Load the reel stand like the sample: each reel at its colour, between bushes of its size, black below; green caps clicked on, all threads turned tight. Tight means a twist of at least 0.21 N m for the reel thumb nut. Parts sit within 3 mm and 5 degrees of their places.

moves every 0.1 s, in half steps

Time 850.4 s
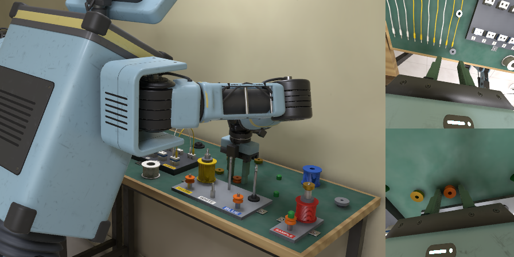C518 R539653593500600500574500432042e558571523 L419616651500600500573500432039e342564647

hold
R500500500500500500460
R500500500500500500460
R500500500500500500460
hold
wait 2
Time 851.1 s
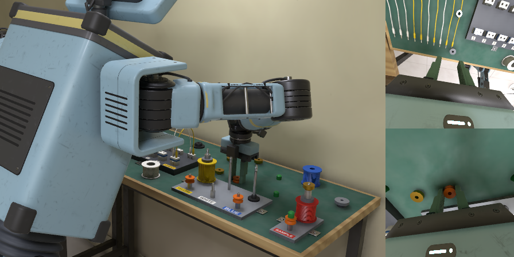C518 R539653593500600500574500432027e558571523 L419616651500600500573500432039e342564647

R500484500
R500462498
R497434495
R494414489
R490404480e507444475
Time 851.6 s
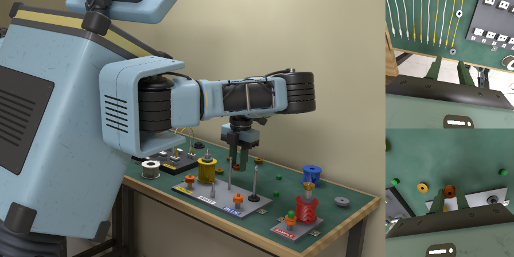C518 R539643592500600500574500432027e559564520 L419616651500600500573500432039e342564647

R484404468e506440469
R473416454
R463428440
R456452424
R451472417
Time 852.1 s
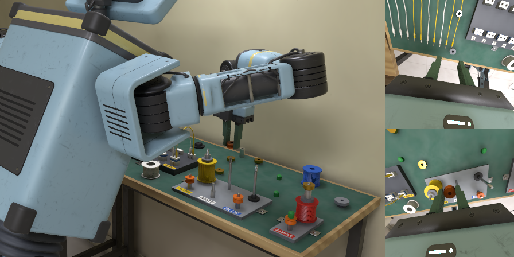C518 R530620578500600500574500432027e561552509 L419616651500600500573500432039e342564647

R448494412
R451512417e507502453
R462534435e506510469
R474548458e505518487
R488544479
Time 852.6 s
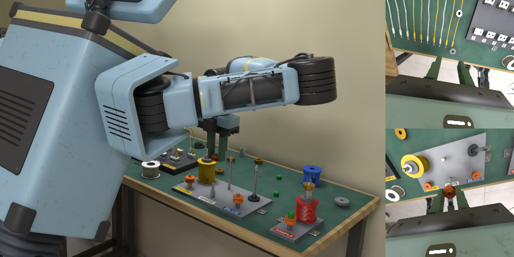C518 R519625559500600500574500432027e563554498 L419616651500600500573500432039e342564647

R495530493
hold
R500504500
hold
hold
R500512500
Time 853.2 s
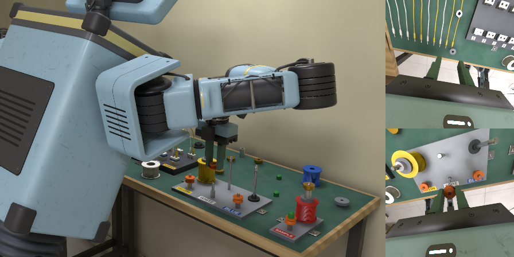C518 R518629559500600500574500432027e563556499 L419616651500600500573500432039e342564647

R500526500
R500532500
R500532500
R500532500
R500530500
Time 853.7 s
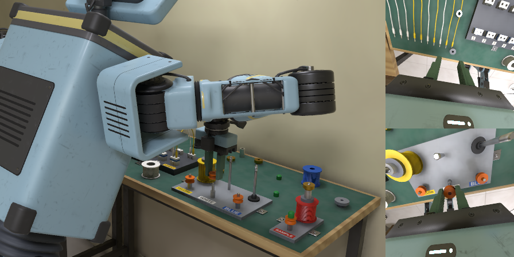C518 R518637558500600500574500432027e563561500 L419616651500600500573500432039e342564647

R500522500
R500516500
R500512500
R500510500
R500506500
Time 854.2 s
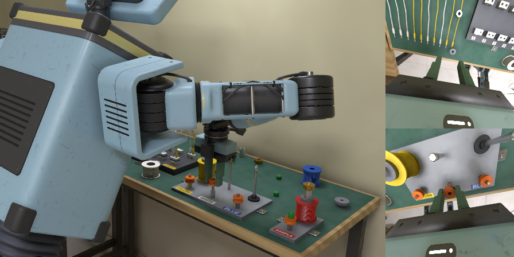C518 R518641558500600500574500432027e564563501 L419616651500600500573500432039e342564647

hold
hold
R500510500
R498520500
R498522500e498506508
